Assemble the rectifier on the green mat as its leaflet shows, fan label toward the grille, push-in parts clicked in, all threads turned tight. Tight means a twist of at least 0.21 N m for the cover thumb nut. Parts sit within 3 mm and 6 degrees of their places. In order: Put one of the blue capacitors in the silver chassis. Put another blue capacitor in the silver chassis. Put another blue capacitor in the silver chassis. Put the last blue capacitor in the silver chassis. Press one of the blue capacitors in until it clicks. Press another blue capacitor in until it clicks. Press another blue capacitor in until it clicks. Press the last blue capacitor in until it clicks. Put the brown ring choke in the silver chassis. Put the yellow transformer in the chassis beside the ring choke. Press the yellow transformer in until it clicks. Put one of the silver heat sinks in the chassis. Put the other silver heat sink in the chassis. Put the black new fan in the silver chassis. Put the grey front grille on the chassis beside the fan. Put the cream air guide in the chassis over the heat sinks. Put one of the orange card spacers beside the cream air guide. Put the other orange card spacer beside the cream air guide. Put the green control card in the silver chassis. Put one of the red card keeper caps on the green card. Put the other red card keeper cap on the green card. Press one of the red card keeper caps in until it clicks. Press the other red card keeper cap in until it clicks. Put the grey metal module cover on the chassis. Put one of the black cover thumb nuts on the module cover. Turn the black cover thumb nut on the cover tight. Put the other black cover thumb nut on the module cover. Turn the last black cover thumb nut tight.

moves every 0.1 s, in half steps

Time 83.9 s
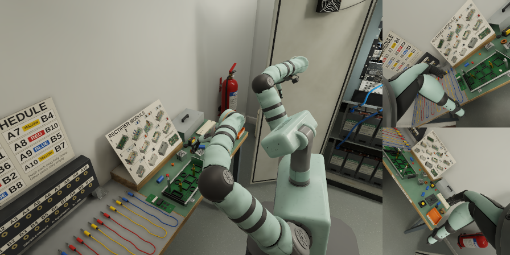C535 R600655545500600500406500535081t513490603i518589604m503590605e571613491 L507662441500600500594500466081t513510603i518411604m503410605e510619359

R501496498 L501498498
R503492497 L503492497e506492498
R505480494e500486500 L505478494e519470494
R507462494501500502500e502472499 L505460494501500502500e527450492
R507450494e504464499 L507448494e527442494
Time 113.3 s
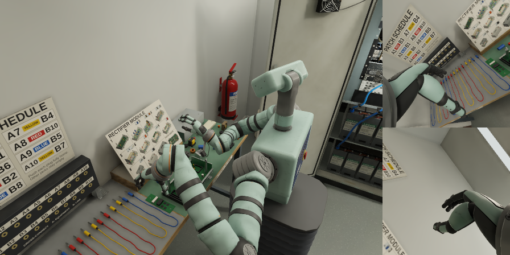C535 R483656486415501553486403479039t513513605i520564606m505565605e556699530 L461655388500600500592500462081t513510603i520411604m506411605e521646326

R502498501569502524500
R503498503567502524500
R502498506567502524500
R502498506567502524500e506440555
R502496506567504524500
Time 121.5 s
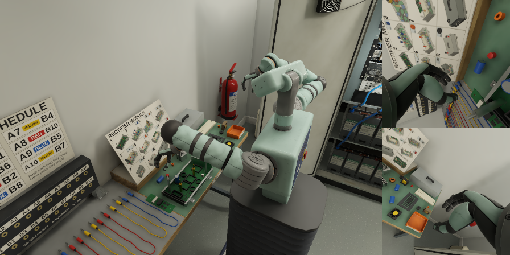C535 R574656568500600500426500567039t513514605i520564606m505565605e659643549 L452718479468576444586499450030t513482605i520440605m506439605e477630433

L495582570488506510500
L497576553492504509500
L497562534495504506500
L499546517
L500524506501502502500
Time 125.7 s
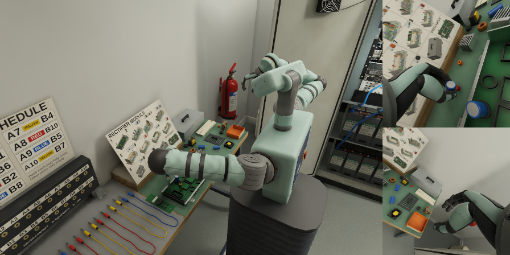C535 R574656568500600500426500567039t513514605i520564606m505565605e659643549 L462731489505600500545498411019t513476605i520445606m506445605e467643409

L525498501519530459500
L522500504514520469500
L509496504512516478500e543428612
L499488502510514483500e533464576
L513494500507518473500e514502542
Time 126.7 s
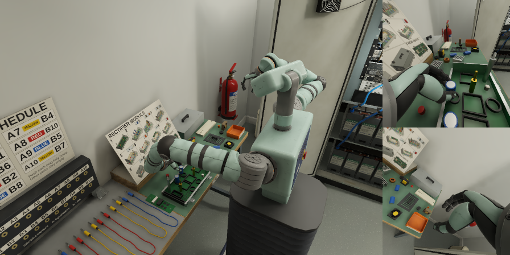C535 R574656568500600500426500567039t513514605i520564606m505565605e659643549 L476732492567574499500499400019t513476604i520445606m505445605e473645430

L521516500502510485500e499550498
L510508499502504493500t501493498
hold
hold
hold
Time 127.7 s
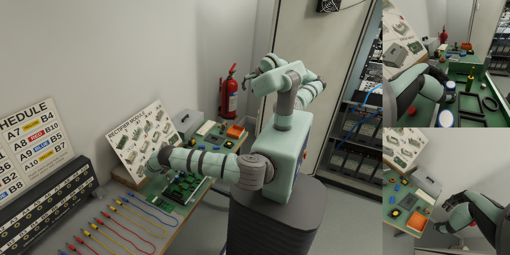C535 R574656568500600500426500567039t513514605i520564606m505565605e659643549 L477736492571570500497503400019t513476604i520445606m505445605e472655427

L501504498e501512496
Le499510498
Lt500491498i500505498m500504499
Lt500490498i499506498
Lm500505498
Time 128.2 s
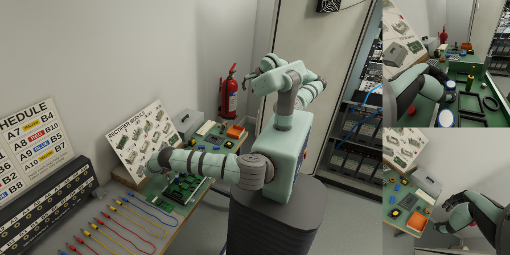C535 R574656568500600500426500567039t513514605i520564606m505565605e659643549 L477736492572570500497503400019t513476604i520444605m505445605e472657426

Lt500492498i499505499m500504499
Lt500498500i500502500m500501500
Lt500501500i500499500m500499500
Lt500501500i500499500m500499500
Lt500502500i500498500m500498500
Lt500502500i500498500m500497500
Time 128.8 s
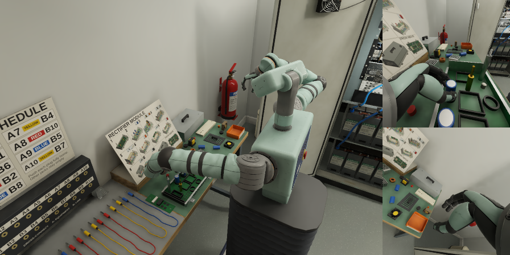C535 R574656568500600500426500567039t513514605i520564606m505565605e659643549 L477737492571570500497503400022t513478605i520443606m505443605e472657426

Lt500506500i500495500m500494500
Lt500506500i500494500m500494500
hold
Lt499503500
Lm500499500
hold
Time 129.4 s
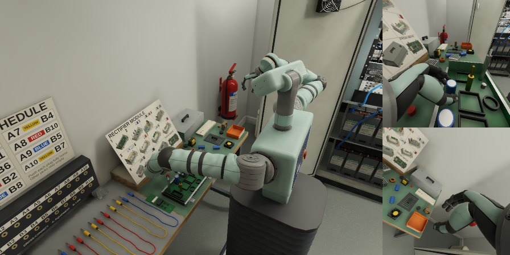C535 R574656568500600500426500567039t513514605i520564606m505565605e659643549 L477737492571570500497503400036t513485605i520436606m505437605e472657426

L499494498
L489474497e495492491
L480454497e491482478
L484440496e489470476
L494438495e492458481
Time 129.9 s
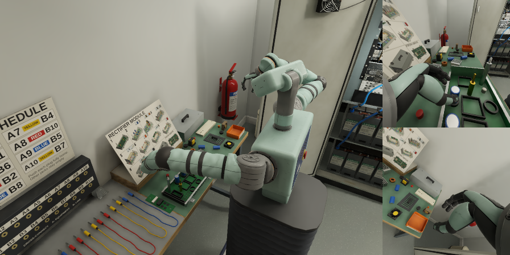C535 R574656568500600500426500567039t513514605i520564606m505565605e659643549 L474728492571570500497503400036t513485605i520436606m505436605e470652423

L499460498e497474490
hold
hold
L501498498
hold
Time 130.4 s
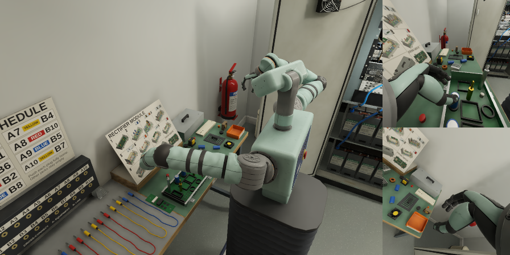C535 R574656568500600500426500567039t513514605i520564606m505565605e659642549 L474724492571570500497503400036t513485605i520436606m505436605e470649421

hold
hold
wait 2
B500497500
B500489500
B500478500
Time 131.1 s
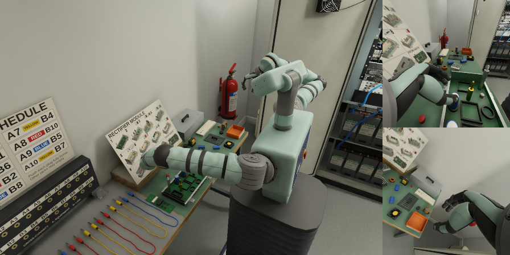C535 R574655568500600500426500567039t513514605i520564606m505565605e660643550 L475724492572570500497504400036t513485605i520436606m505436605e471649423

B501466500
B501456501
B500448501
L505496503 B500442500
L503496497 B501438500
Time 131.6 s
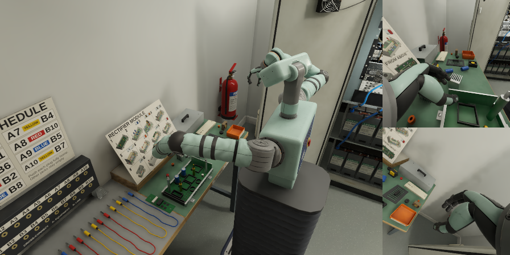C535 R588656591500600500426500567039t513514605i520564606m505565605e673643571 L488724515571570500497503400036t513485605i520436606m505436605e484649444

B501436501
B501437501
B501440500
B500444500
B500451501
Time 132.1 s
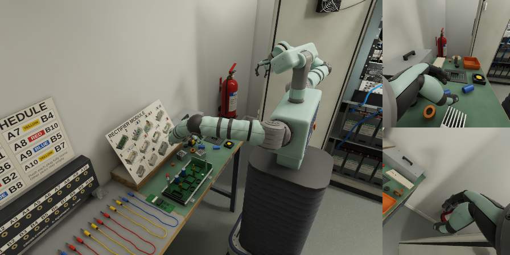C535 R605656620500600500426500567039t513514605i520564606m505565605e690642601 L506724544571570500497503400036t513485605i520436606m505436605e501649473

B500460501
B500471500
B500483500
B501493500
hold
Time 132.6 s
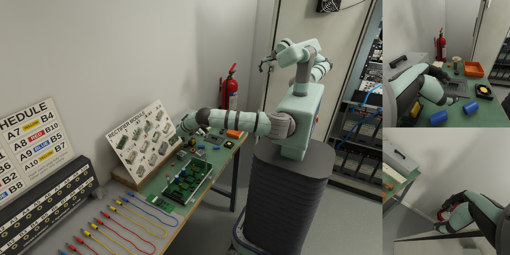C535 R613656632500600500426500567039t513514605i520564606m505565605e697642613 L513724555571570500497503400036t513485605i520436606m505436605e508649484

hold
hold
hold
hold
hold
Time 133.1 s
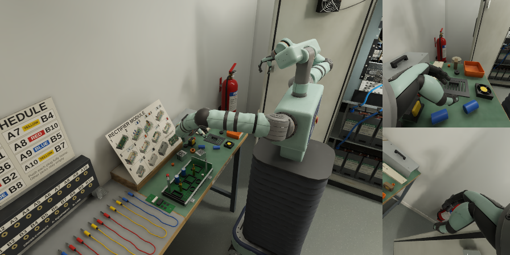C535 R612656632500600500426500567039t513514605i520564606m505565605e697643613 L513724555571570500497503400036t513485605i520436606m505436605e508649484

hold
hold
L483502492499500504500t500501500m500499500
L468512491499502511500
L460528491499504519500e502528506
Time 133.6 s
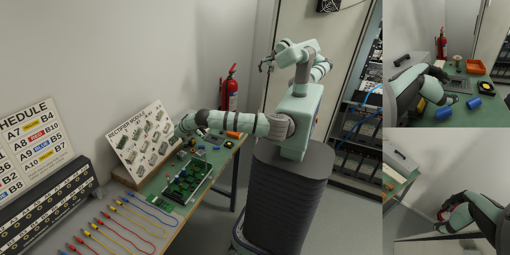C535 R612656631500600500426500567039t513514605i520564606m505565605e697642613 L509725554569572499496502400037t512485605i520436606m505436605e508650485

L453544489497504526500e504536505
L461544488498504521500
L477534492500502513500
L490518495
hold
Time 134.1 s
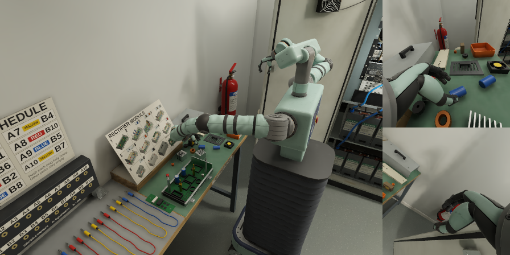C535 R612656631500600500426500567039t513514605i520564606m505565605e697642613 L500736552558582496493500400038t512486605i520436606m505435605e510658487

hold
hold
L510518497
L516536499
L516538499
L514530498
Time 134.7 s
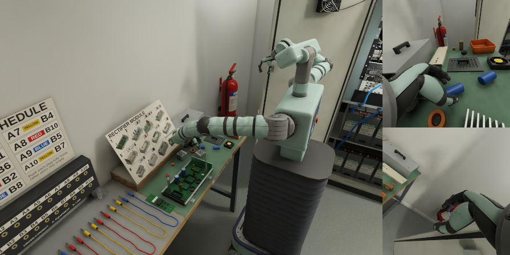C535 R612656631500600500426500567039t513514605i520564606m505565605e697642613 L503742552557582496494500400038t512486605i520436606m505435605e511662487

L509516495
hold
hold
hold
Lt500494500i500506500m500505500
hold
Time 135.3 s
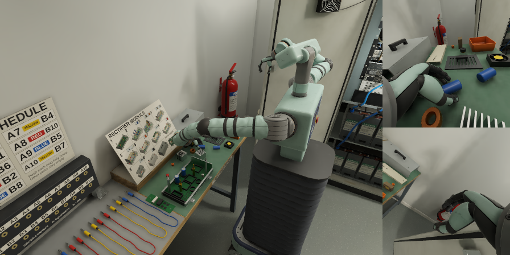C535 R612656631500600500426500567039t513514605i520564606m505565605e697642613 L504744552557582496494500400037t512486605i520436606m505435605e511664487

Li500506500m500505500
Lt500495500i500506500m500505500
Lt500495500i500506500m500505500
Lt500495500i500506500m500505500
Lt500500499i500501500m500505500
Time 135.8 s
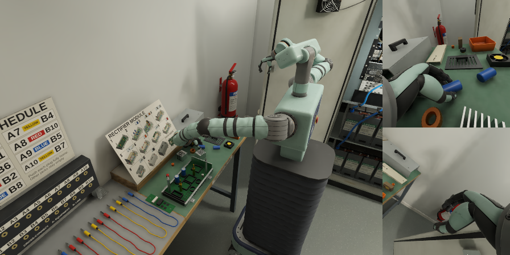C535 R612656631500600500426500567039t513514605i520564606m505565605e697642613 L504744552557582496494500400021t512478605i520446606m505444606e511664487

Lt500498499i500503499m500501499
L501498498t501493499i499505499m500502499
Lt501488497i499506498m500503498
Lt501486497i499507498m500505498
hold
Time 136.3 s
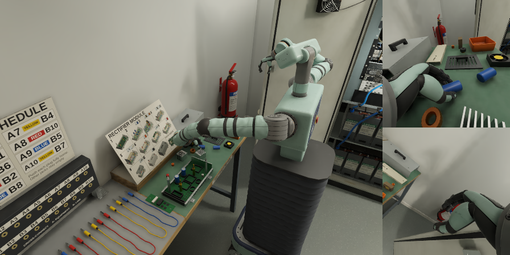C535 R612656631500600500426500567039t513514605i520564606m505565605e697642613 L504744552557582496494500400019t512478605i520447606m505446605e511664487

L501482498
L501456498t502488497
L500426492500496506500
L500398479501488516500
L499388461500480529500
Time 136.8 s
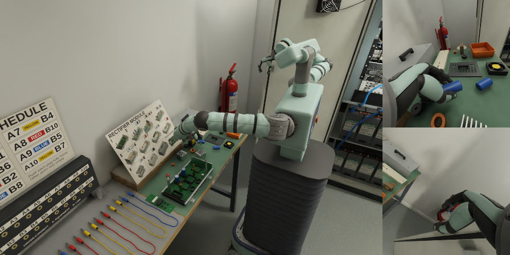C535 R612656632500600500426500567039t513514605i520564606m505565605e697642613 L503730551552585499498500400019t512477605i521447606m506446605e507647480

L497392440499474538500
L495412418496470545500
L493442396492466550500
L492470400488468545500
L493486425489474534500e528446469
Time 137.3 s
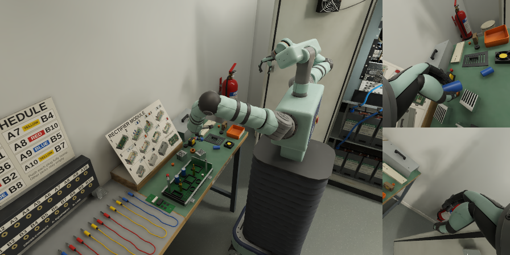C535 R612656631500600500426500567039t513514605i520564606m505565605e697642613 L501711529512599504527500404019t512477605i521447606m506446605e513614458

L493496440489480528500e516474470
L493500442487482527500e511486466
L493498433484478532500e507498458
L491500413479468542500e503512447
L491500396472464548500e498528444
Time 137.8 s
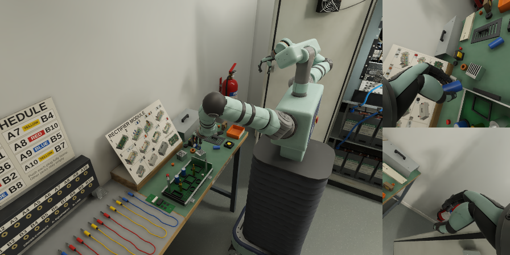C535 R612656632500600500426500567039t513514605i520564606m505565605e697642613 L498711513486599492545499411019t512477605i521447606m506446605e516612446

L489502391468462547500e492544452
L486504387463462546500e487558462
L484512388462462542500e483570470
L482526395463464538500e479584477
L483552405463468532500e474602491
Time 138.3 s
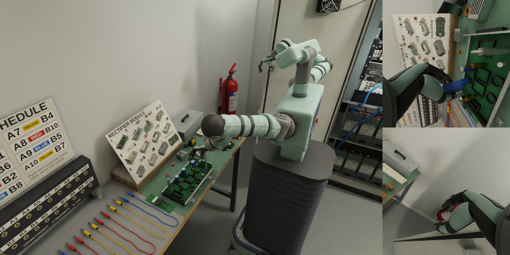C535 R612656631500600500426500567039t513514605i520564606m505565605e697642613 L493714479457574449576499435019t512477605i521447606m506446605e513628435

Re502500499 L488572424469474524500e476610505
L495584454480482516500e478598523
L498578478488490510500
L500560494
L502538499
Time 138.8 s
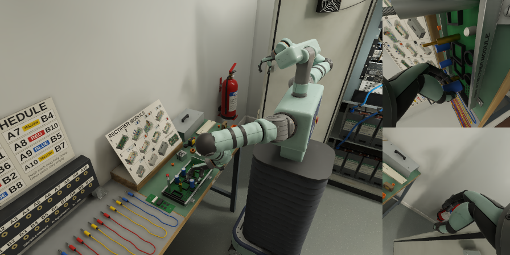C535 R612656631500600500426500567039t513514605i520564606m505565605e697642613 L491734467457558430585499447019t512477605i521447606m506446605e508652440

L504516499
hold
hold
hold
hold
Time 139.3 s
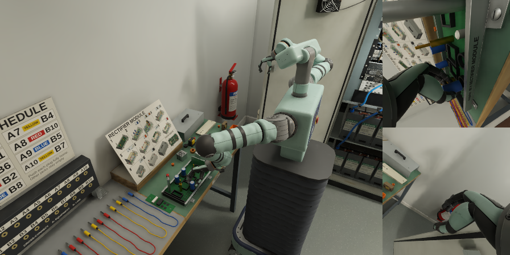C535 R612656631500600500426500567039t513514605i520564606m505565605e697642613 L491736467457558431585499447019t512477605i521447606m506446605e508653440

hold
L500496500
hold
hold
hold
L502502501501500502500
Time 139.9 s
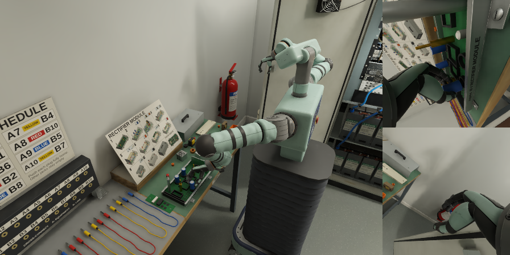C535 R612656631500600500426500567039t513514605i520564606m505565605e697642613 L491736467457558431585499447019t512477605i521447606m506446605e508653441

L502504501503500503500
L502504499
L501504498t503487497
L501506498
L501506498
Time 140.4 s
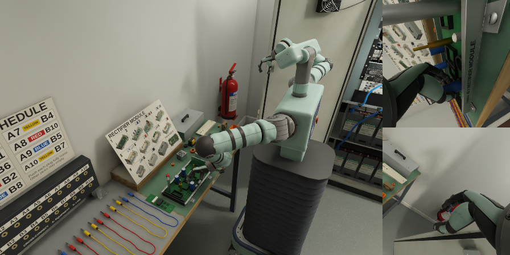C535 R612656631500600500426500567039t513514605i520564606m505565605e697642613 L491738468456558432585501447019t513477605i521447606m506446605e508655441

hold
L501502498
hold
hold
Lt503491498i499505499m500503499
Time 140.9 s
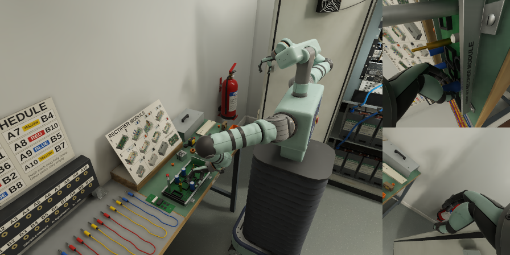C535 R612656631500600500426500567039t513514605i520564606m505565605e697642613 L491738468456558431585501447019t512477605i520446606m506445605e508656441

Lt501497500i500502500m500501500
Lt500501500i500499500m500499500
Lt500501500m500499500
Lt500502500i500498500m500498500
Lt501502500i500498500m500498500
Lt501505500i500493500m500495500
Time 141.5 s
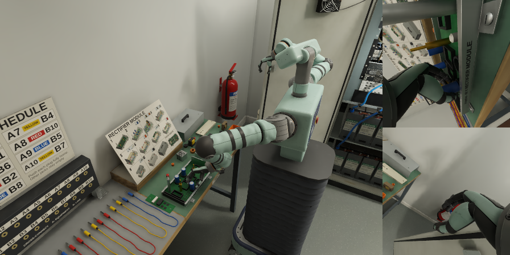C535 R612656631500600500426500567039t513514605i520564606m505565605e697642613 L491739467456558431585501447025t512480605i521444606m506442605e508656441

Lt501507500i500490500m500492500
Li500493500m500494500
Li499496499
hold
hold
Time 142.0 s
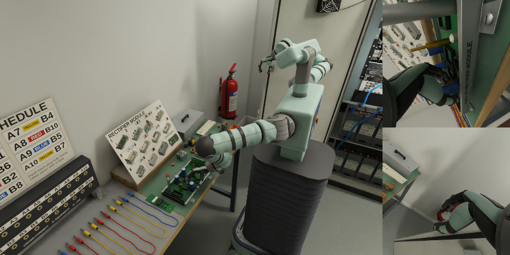C535 R612656631500600500426500567039t513514605i520564606m505565605e697642613 L491739468456558432585501447039t513486605i520435605m506436605e508656441

L504494501
L510474512
L517450524500502500500e497476505
L525424534502504499500e498460507
L528406546502506499500e498454509
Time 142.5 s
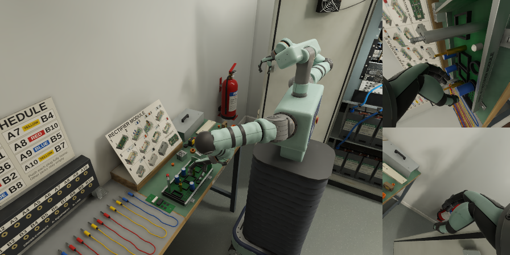C535 R612656631500600500426500567039t513514605i520564606m505565605e697642613 L495726474455559433583501445039t513487605i520435605m506436605e507651442

L538416566502510501500i500501500e493470533
L549438584504514501500e488486566
L555462594506518498500e488492593
L558482600508522498500t500499500e494492616
L559492602510526497500e501488616
